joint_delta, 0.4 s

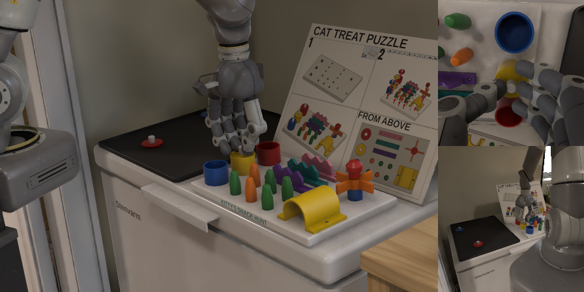R joints 46 20 9 120 -17 48 -116, 412 -283 83, 0 0 -100, 36 93 0, 11, tips 0 -17 175, 30 13 177, 0 17 178, -30 13 177. Torso joints 743. Base. Camera -755 -1031 591, 77 53 -35, 54 -84 -9

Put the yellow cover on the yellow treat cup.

R499503500500500496502507t500496500i500504500m500504500r500504500 B500500500
